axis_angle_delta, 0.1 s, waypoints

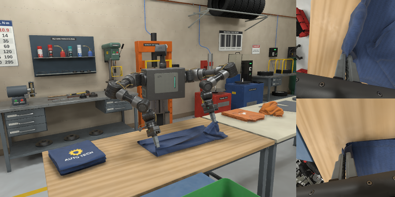R 591 -250 68, 49 11 -87, -84 -19 -50, 4. L 470 252 140, 39 10 -91, -88 -23 -40, 4. Base. Camera 1775 -644 621, -94 27 -19, 28 96 -3

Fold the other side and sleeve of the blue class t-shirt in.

right position: 0.2 -0.2 0.0; rotation: 0.01 -0.96 -0.27 0.1; gripper: 0.0
left position: 0.3 -0.1 0.0; rotation: 0.48 -0.47 -0.74 0.2; gripper: 0.2
base: -0.2 0.0 0.3
